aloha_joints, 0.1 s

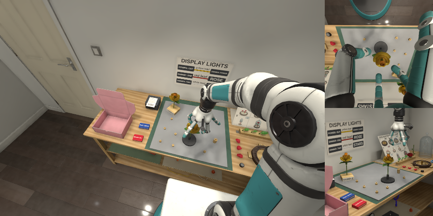R joints -14 10 122 0 48 -22, 478 106 307, 1 1 -100, 81 58 1, 69, tips 0 -43 146, 112 -36 129, 25 34 146, -25 34 146, -108 -35 133. Torso joints 793. Base. Camera 17 206 937, 64 16 -75, 24 -97 0
[-0.242, 0.179, 2.123, 0.007, 0.829, -0.383, 0.44, 0.000, -0.043, 0.146, 0.112, -0.036, 0.129, 0.025, 0.034, 0.146, -0.025, 0.034, 0.146, -0.108, -0.035, 0.133, 0.793, 0.000, 0.000, 0.000]

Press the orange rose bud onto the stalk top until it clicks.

[-0.242, 0.171, 2.122, 0.007, 0.843, -0.384, 0.44, 0.000, -0.043, 0.146, 0.112, -0.036, 0.129, 0.025, 0.034, 0.146, -0.026, 0.034, 0.146, -0.112, -0.036, 0.130, 0.793, 0.000, 0.000, 0.000]
